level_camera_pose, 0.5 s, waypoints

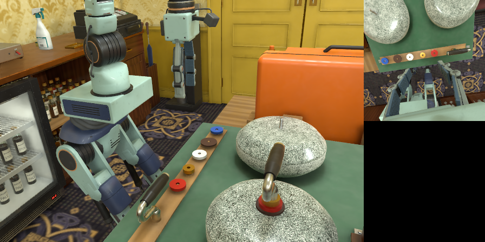R -7 267 763, 0 100 0, -31 0 -95, 80. Base. Camera 1325, -3 44 90, 100 6 0
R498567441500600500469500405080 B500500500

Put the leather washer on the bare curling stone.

R512596476500600500491500400072
